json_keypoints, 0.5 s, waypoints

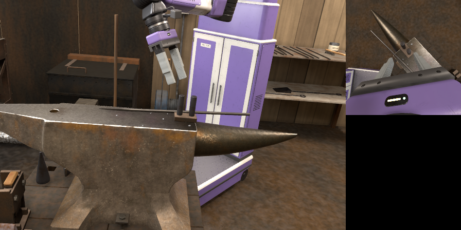R 692 454 465, -14 43 -89, 96 29 -1, 67. Camera 1385 1080 713, -69 -62 -37, -69 72 8
{"arm": {"points": [709.0, 401.9, 571.5, 650.6, 441.5, 465.2, 733.8, 466.5, 464.3]}}

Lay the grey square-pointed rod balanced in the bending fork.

{"arm": {"points": [733.0, 384.4, 551.8, 662.0, 387.2, 445.9, 717.7, 453.9, 445.9]}}
